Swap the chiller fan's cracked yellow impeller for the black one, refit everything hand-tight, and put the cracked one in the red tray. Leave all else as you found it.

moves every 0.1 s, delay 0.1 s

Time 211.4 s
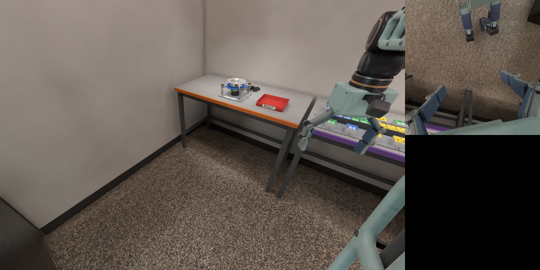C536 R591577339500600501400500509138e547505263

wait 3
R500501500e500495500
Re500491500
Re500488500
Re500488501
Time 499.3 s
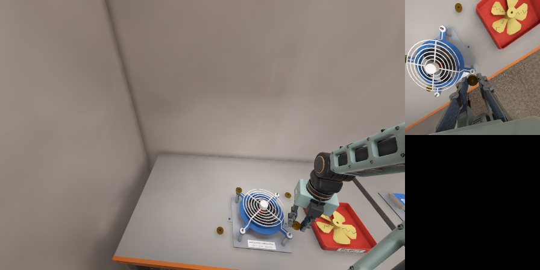C536 R586647324500600500592500461027e571511268

hold
hold
R500515500e515508506
R500529500e526514514
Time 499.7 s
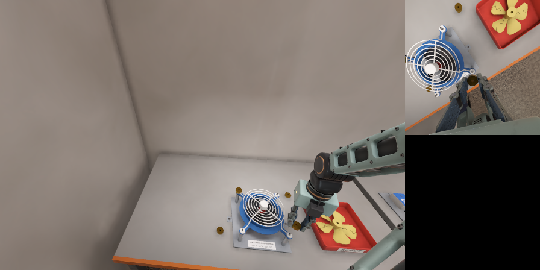C536 R586648324501600500592499460027e571511268

R500533501e524515518
R500527501e516513518
R499519500e510509513
R500511500e505505508
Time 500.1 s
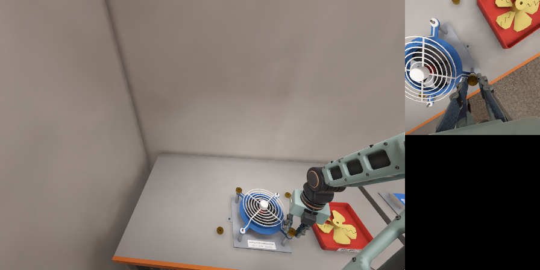C536 R586661324500600500592500460027e581517275

R500505500e501502504
Re500501501
hold
hold
R500501499
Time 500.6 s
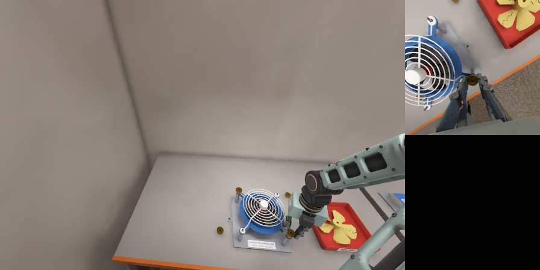C536 R586663324500600500592500460027e582519277

R500503499500504500500
R500503499500524500500
R500503499500547500500
R500503499500559500500
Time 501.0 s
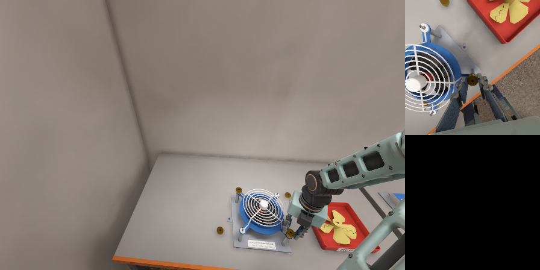C536 R586663324500600500580500440027e581518278

R500503499500561500500
R500503499500560500500
R500503499500561500500
R500503499500560500500
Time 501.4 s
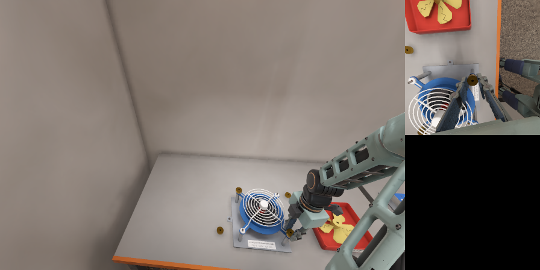C536 R586663324500600500503500400027e575517282

R500503500499561500500
R500503500499561499500
R500503500500560499500
R500503500500561500500
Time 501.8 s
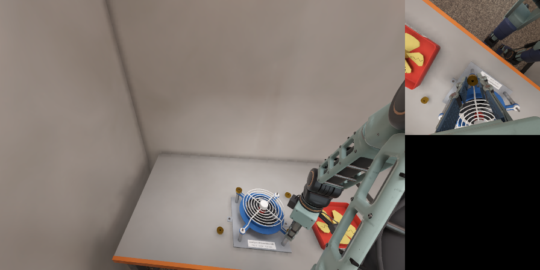C536 R586663324500600500424500436027e568516286

R500503500500561500500
R500503500500561499500
R500503500500560499500
R500503500500560499500
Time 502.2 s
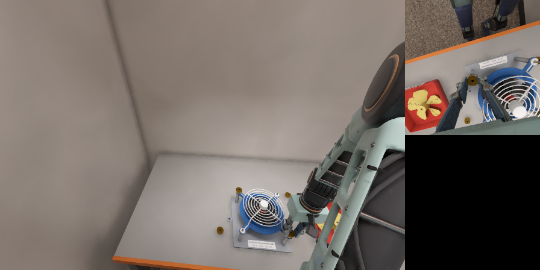C536 R586663324500600500402500520027e562516290

R500503500499560499500
R501503500499561499500
R501502500500561499500
R501502500500561499500e482505515
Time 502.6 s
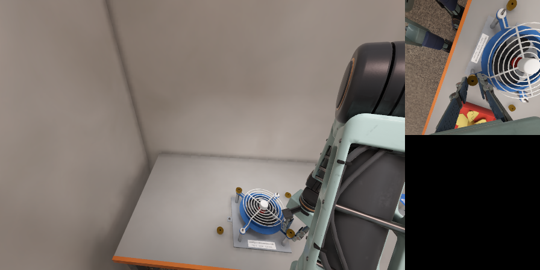C536 R586663324500600500454500589027e556516294

R501502500499561499500
R501502500499560499500
R501502499500561499500
R501502499499561499500
